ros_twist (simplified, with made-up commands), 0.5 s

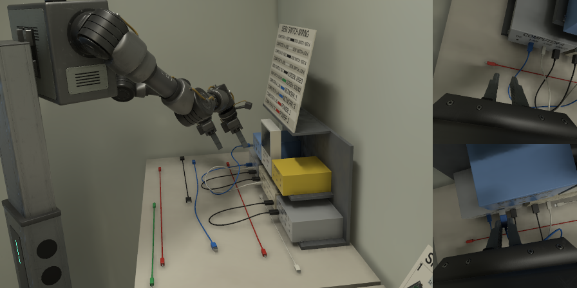R 677 -92 946, 36 -22 -90, -53 -85 0, 13. L 669 61 908, 36 -22 -91, -52 -85 0, 25. Base. Camera -459 -1422 1486, 57 76 -29, 79 -61 -5

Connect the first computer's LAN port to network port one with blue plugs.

right_twist: {linear: {x: 0.016, y: -0.011, z: -0.004}, angular: {x: 0.00, y: 0.00, z: 0.00}}
right_gripper: {position: 0.000}
left_twist: {linear: {x: 0.000, y: 0.000, z: 0.000}, angular: {x: 0.00, y: 0.00, z: 0.00}}
left_gripper: {position: 0.025}
cmd_vel: {linear: {x: 0.000, y: 0.000}, angular: {z: 0.000}}
